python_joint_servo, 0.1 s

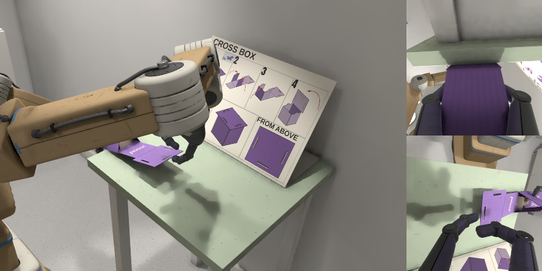R joints 118 44 -117 90 -65 31 50, 444 -278 889, 0 34 -94, 0 94 34, 0, tips 0 0 146, 0 11 108. L joints 48 8 -70 34 -18 76 -57, 443 -20 833, 1 -94 34, 100 1 0, 45, tips 0 32 146, 0 -30 146. Torso joints 402. Base. Camera -85 -808 1454, 64 54 -55, 68 -73 7
right.servo_j([2.055, 0.760, -2.037, 1.567, -1.137, 0.541, 0.869])
right.gripper.move(0.000)
right.move_thumb(0.000, 0.000, 0.146)
right.move_index(0.000, 0.011, 0.108)
left.servo_j([0.842, 0.138, -1.225, 0.600, -0.315, 1.333, -0.994])
left.gripper.move(0.045)
left.move_thumb(0.000, 0.032, 0.146)
left.move_index(0.000, -0.030, 0.146)
torso.move(0.402)
base.move(0.000, 0.000, 0.000)

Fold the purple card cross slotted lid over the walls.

right.servo_j([1.965, 0.786, -2.028, 1.563, -1.061, 0.506, 0.852])
right.move_index(0.000, 0.012, 0.108)
left.servo_j([0.842, 0.137, -1.226, 0.597, -0.315, 1.332, -0.994])
left.gripper.move(0.030)
left.move_thumb(0.000, 0.024, 0.144)
left.move_index(0.000, -0.019, 0.144)
